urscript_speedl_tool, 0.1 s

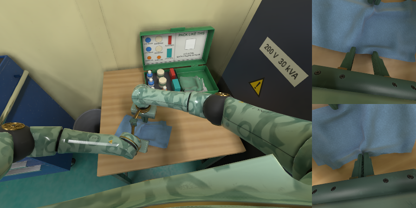R -55 656 340, 0 100 -1, -97 0 23, 2. L -79 671 226, 9 93 37, 97 0 -24, 40. Base. Head -11 56. Camera 687, 0 83 56, 100 0 0

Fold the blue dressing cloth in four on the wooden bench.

speedl(in_tool([-0.002, -0.021, 0.006, 0.00, 0.00, 0.00]), a=5) # right
rq_move(243) # right
speedl(in_tool([0.000, 0.000, 0.000, 0.00, 0.00, 0.00]), a=5) # left
rq_move(162) # left
set_base([0.000, 0.000, 0.00])
set_head([0.00, 0.00])
